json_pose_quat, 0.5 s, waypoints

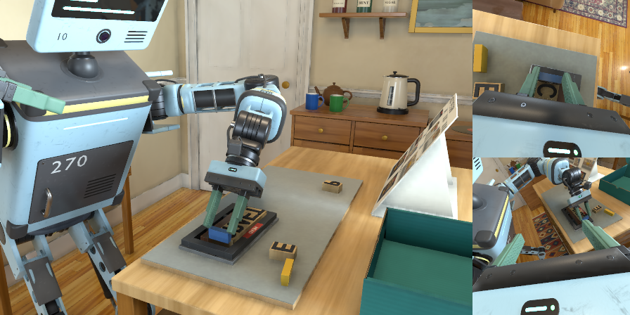R 415 -236 330, -1 91 -41, 100 -3 -9, 110. L 567 14 73, 13 -61 -78, -98 -22 0, 43. Base. Camera 1055 -506 426, -62 72 -29, 76 66 1
{"right": {"position": [0.415, -0.236, 0.330], "rotation": [0.404, -0.618, -0.567, -0.365], "gripper": 0.110}, "left": {"position": [0.567, 0.014, 0.073], "rotation": [0.208, 0.737, -0.590, 0.258], "gripper": 0.043}, "base": [0.000, 0.000, 0.000]}

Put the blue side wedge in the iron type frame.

{"left": {"position": [0.567, 0.015, 0.057], "gripper": 0.032}}
